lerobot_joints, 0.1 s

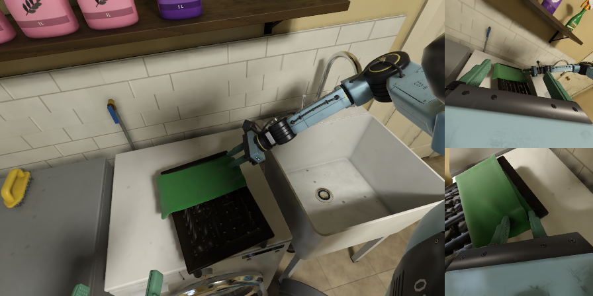R joints 69 66 -108 95 25 -3 -128, 509 -322 976, 66 42 -62, 54 -84 1, 40. L joints 12 17 10 132 -103 74 -11, 418 151 1257, 54 -83 -13, -79 -55 28, 110. Torso joints 454. Camera 246 125 1611, 37 -56 -74, -86 -51 -5
{"right_j1.pos": 68.6, "right_j2.pos": 66.2, "right_j3.pos": -108.2, "right_j4.pos": 95.3, "right_j5.pos": 25.0, "right_j6.pos": -3.2, "right_j7.pos": -128.2, "right_grip.pos": 36, "left_j1.pos": 11.8, "left_j2.pos": 16.6, "left_j3.pos": 9.7, "left_j4.pos": 132.1, "left_j5.pos": -103.3, "left_j6.pos": 74.4, "left_j7.pos": -11.2, "left_grip.pos": 100, "t1.pos": 453.8}

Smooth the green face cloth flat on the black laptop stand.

{"right_j1.pos": 67.8, "right_j2.pos": 66.3, "right_j3.pos": -107.2, "right_j4.pos": 95.9, "right_j5.pos": 24.6, "right_j6.pos": -3.9, "right_j7.pos": -128.1, "right_grip.pos": 34, "left_j1.pos": 11.8, "left_j2.pos": 16.6, "left_j3.pos": 9.7, "left_j4.pos": 132.1, "left_j5.pos": -103.3, "left_j6.pos": 74.4, "left_j7.pos": -11.2, "left_grip.pos": 100, "t1.pos": 453.7}
